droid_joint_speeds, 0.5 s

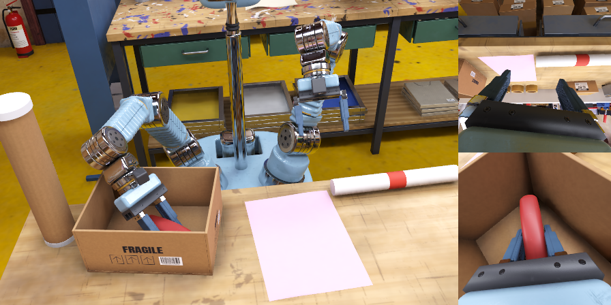R joints -17 30 -28 50 30 76 121, 662 -200 896, 46 51 -73, 75 -67 0, 40. L joints 19 -8 48 87 -30 71 15, 458 174 988, 65 1 -76, 14 98 13, 94. Torso joints 253. Camera 1329 -75 1569, -81 2 -58, 7 100 -6

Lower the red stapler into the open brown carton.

[0.00, 0.00, 0.00, 0.00, 0.00, 0.01, 0.00, 0.40, 0.00, 0.00, 0.00, 0.00, 0.00, 0.00, 0.00, 0.00, 0.000]
